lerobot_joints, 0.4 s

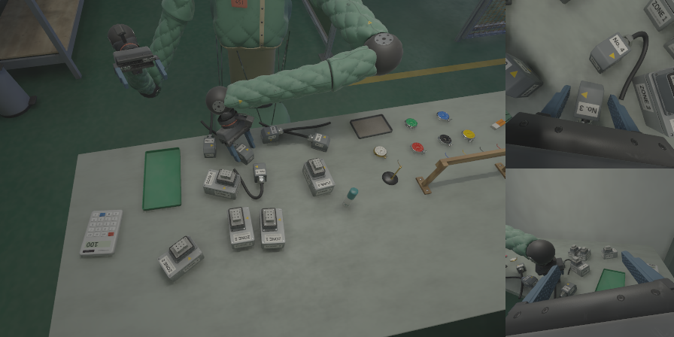R joints 13 29 17 141 -120 67 -12, 635 -321 267, 85 51 -10, 52 -84 17, 110. L joints 93 20 -103 105 70 -98 134, 745 -20 38, 31 35 -88, 75 -66 0, 68. Torso joints 561. Camera 1344 15 875, -53 -1 -85, 0 100 -1
{"right_j1.pos": 12.7, "right_j2.pos": 29.4, "right_j3.pos": 16.9, "right_j4.pos": 140.8, "right_j5.pos": -120.4, "right_j6.pos": 67.1, "right_j7.pos": -12.1, "right_grip.pos": 100, "left_j1.pos": 93.2, "left_j2.pos": 19.8, "left_j3.pos": -102.6, "left_j4.pos": 104.8, "left_j5.pos": 69.6, "left_j6.pos": -97.6, "left_j7.pos": 134.3, "left_grip.pos": 62, "t1.pos": 560.8}

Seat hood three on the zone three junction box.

{"right_j1.pos": 12.8, "right_j2.pos": 29.4, "right_j3.pos": 16.8, "right_j4.pos": 140.8, "right_j5.pos": -120.4, "right_j6.pos": 67.1, "right_j7.pos": -12.0, "right_grip.pos": 100, "left_j1.pos": 92.4, "left_j2.pos": 19.7, "left_j3.pos": -103.0, "left_j4.pos": 104.5, "left_j5.pos": 68.7, "left_j6.pos": -97.2, "left_j7.pos": 134.1, "left_grip.pos": 25, "t1.pos": 561.2}
